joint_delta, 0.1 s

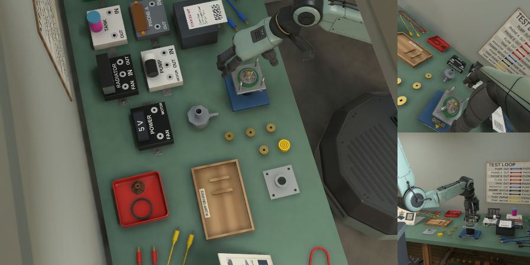R joints 45 11 89 14 -65 -25, 526 -354 139, -1 -2 -100, 93 -37 0, 115, tips 19 -13 147, 31 125 149, 8 126 150, -13 49 79. Torso joints 825. Base. Camera 1046 186 1591, -20 -29 -94, -84 54 1

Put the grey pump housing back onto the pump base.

R500501507499492502499t500506501i500496501m500497500r500500500 B500500500
